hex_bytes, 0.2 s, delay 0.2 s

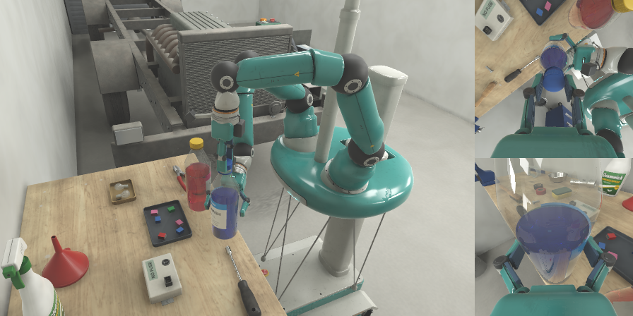R -21 669 718, -24 30 -92, -97 0 26, 96. L -19 499 728, 0 100 0, 31 0 95, 38. Camera 759, 2 56 83, 100 -3 0

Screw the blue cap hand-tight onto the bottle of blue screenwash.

8008008008008008004DC80180B82D7FF7FF839AE4
